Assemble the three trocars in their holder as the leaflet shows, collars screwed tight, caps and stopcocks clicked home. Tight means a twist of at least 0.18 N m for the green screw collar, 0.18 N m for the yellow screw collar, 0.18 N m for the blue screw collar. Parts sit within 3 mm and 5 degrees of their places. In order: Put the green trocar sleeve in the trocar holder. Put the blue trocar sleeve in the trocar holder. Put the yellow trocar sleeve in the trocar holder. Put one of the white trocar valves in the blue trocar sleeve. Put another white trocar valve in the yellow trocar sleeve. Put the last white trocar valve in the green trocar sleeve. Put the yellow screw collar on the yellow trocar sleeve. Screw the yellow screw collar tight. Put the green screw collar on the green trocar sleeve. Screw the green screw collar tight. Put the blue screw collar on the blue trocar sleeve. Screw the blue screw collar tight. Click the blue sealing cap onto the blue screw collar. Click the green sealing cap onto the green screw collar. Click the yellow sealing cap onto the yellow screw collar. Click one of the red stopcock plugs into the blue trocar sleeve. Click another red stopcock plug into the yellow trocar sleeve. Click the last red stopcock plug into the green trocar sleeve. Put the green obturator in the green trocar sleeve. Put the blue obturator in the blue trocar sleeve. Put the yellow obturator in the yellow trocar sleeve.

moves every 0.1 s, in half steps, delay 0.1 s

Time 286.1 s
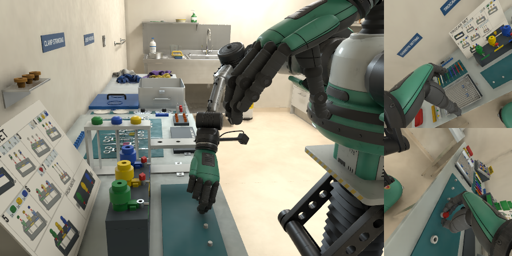C519 R506614432479598497511499401015t515530624i524560626m506561625r490540566l479539560e532533531 L527527349500600500599500512096t515512623i521394624m504394625r487393622l472396602e604520298

Rt500499500m500495500
Rt500504499i500495499m500499499
Rt501510498i499493499m500499499r500500499l500500498
Rr500500497l501500497
R500496500m500497499
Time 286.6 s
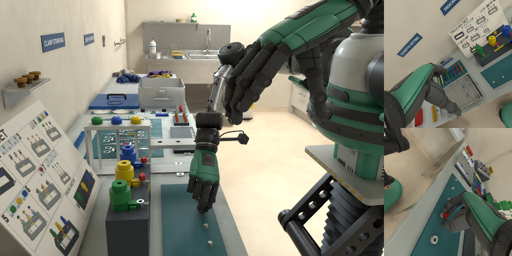C519 R506614432479598497511499401012t515531624i524558626m506558625r490540566l479539559e532533530 L527527349500600500599500512096t515512623i521394624m504394625r487393622l472396602e604520298

R500482500i499493498m500497498r500500497l501501497
R496466498r500500497
R484454484l500500498
R468448464r500500497l500500498
R449438440500500498500e456472448
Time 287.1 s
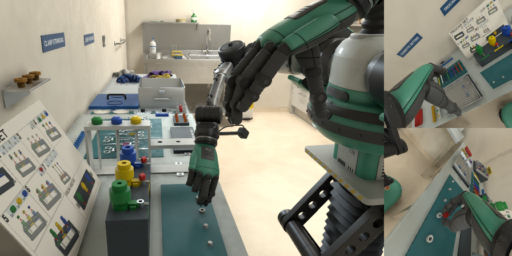C519 R505609431479598497511499401011t515532625i525557626m506558625r490540561l479540555e532531531 L527527349500600500599500512096t515512623i521394624m504394625r487393622l472396602e604520298

R435430422500500496500
R428426413501500494500r500501498l500501499
R428428411501502494500t501509497l500501499
R428428413500502496500t501510497m500497499l500501498
R428430415500502496500t501511497i498493497m500496499r500501498
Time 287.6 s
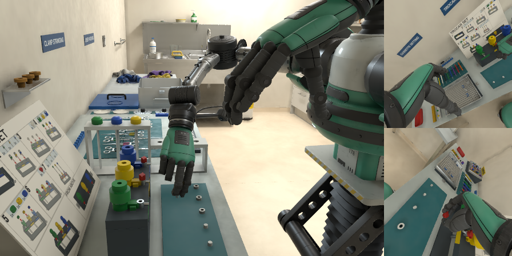C519 R489592412483598498511499401011t515532624i525557626m506558625r490541558l478541553e520525513 L527527349500600500599500512096t515512623i521394624m504394625r487393622l472396602e604520298

R433438419l500501499e471484406
R442452431500500498500t502510497r500501499l500501499
R461482455r499501499
R482512480
R494516497
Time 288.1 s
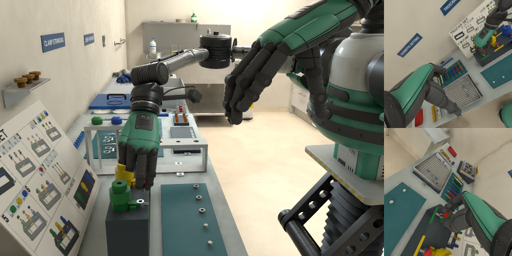C519 R474579393486599498510500401010t515532624i524557626m506558625r490542556l478542551e514523492 L527527349500600500599500512096t515512623i521394624m504394625r487393622l472396602e604520299

R498508502t502507498i498494498m500498499r500501500
hold
R500500500r500500501l501500501
R500500500498502500500
R500504500498506500500
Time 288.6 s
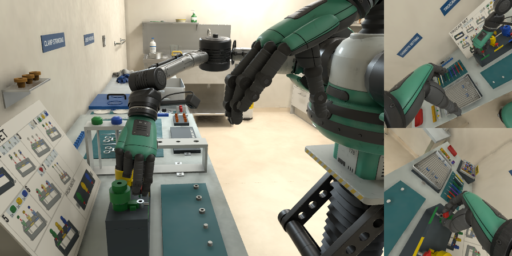C519 R473581393485599498510500401011t515532624i524558626m506558625r490543556l478542551e513524491 L527527349500600500599500512096t515512623i521394624m504394625r487393622l472396602e604520299

R500510498498508500500
R500518498500506500500
R500524500
R500520500
hold
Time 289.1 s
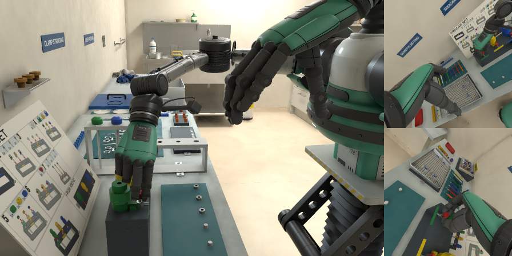C519 R473584393486599498506499400011t515532624i524557626m506558625r490542557l478542552e513525491 L527527349500600500599500512096t515512623i521394624m504394625r487393622l472396602e604520298

hold
hold
Rt501506499i499496499
Rt500502500i500499500m500499500
Rt500499500i500501500m500501500
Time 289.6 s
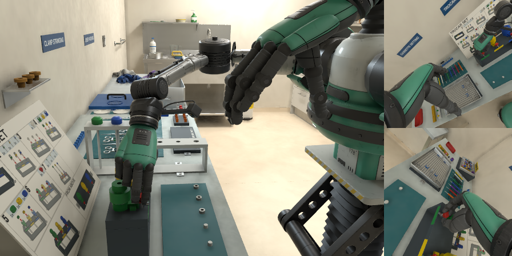C519 R473585393486599498506499400011t515532624i524558626m506558625r490542557l478542552e513526491 L527527349500600500599500512096t515512623i521394624m504394625r487393622l472396602e604520298

Rt500499500
Rt500498500i500502500m500502500
Rt500498500i500503500m500503500
Rt500494500i500507500m500508500r500499501l500499501
Rt500490500i499513499m500512500r500500502l500498504
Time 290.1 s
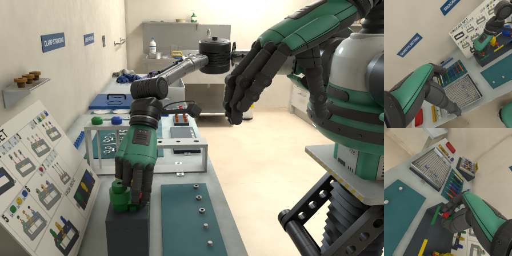C519 R473585392486599498506499400017t515529625i524561626m506561625r490542557l478542552e513526491 L527527349500600500599500512096t515512623i521394624m504394625r487393622l472396602e604520298

Rt500493500i500511499r500499506l500499503
Rl500500503
Ri500502500r500500504l500500503
Rr500500502l500500502
Rr500500502l500500502
hold
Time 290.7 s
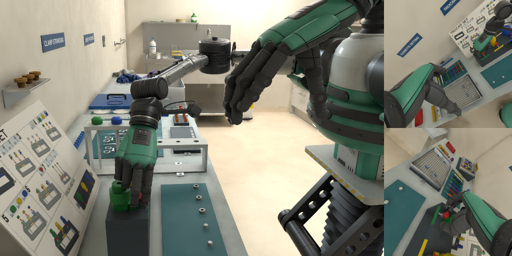C519 R473585392486599498506499400037t515521625i524573625m506572625r490541564l478540557e513526491 L527527349500600500599500512096t515512623i521394624m504394625r487393622l472396602e604520298

R500496500
R500482498r500499501l501499501
R501470492
R505474472500494498500
R507488457502488496500l501499501e496498451
R506502464502490496500e495502455
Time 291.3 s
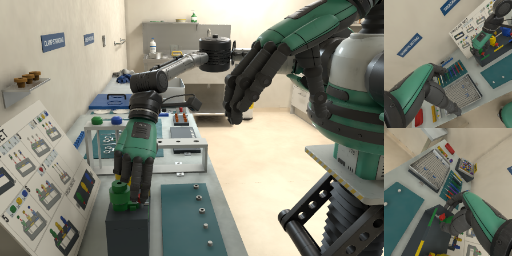C519 R473581390486599498507499400037t515521625i524573625m506572625r490540566l478540559e513525489 L527527349500600500599500512096t515512623i521394624m504394625r487393622l472396602e604520298

R502510484
R500522500
R499530506
R499542508t500501500
R497550506
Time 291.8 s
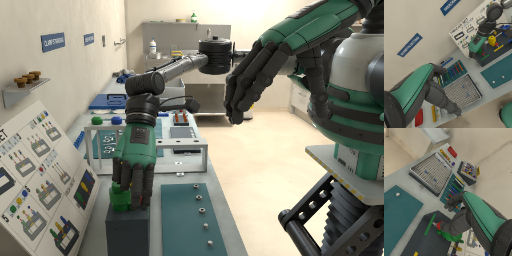C519 R474582386487599498511500401037t515521624i524573625m506572625r490540566l479539560e513525484 L527527349500600500599500512096t515512623i521394624m504394625r487393622l472396602e604520298

R498550504500498498500
R496550503t503499501
Rt504499502 L488502497
Rt505499502
R494542503t505495502i500504500m500505500
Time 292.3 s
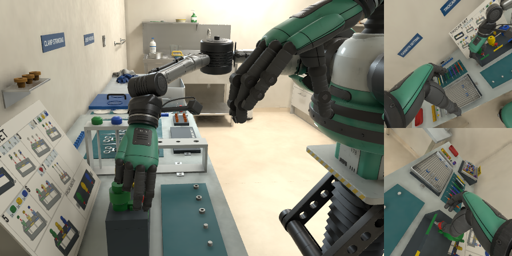C519 R475583386486599500511501401036t512522623i524573625m506572625r490540566l479539560e513526483 L528527349499600500599501512096t515512623i521394624m504394625r487393622l472396602e604520299

R494514503t506493502i500505500
R493482505497502496500t506491503i500504500e500492514
R485454520494512497500t506491502e502474532
R479432538492524499500t500497500e504460547
R475438561494528499500t497502499e509462559
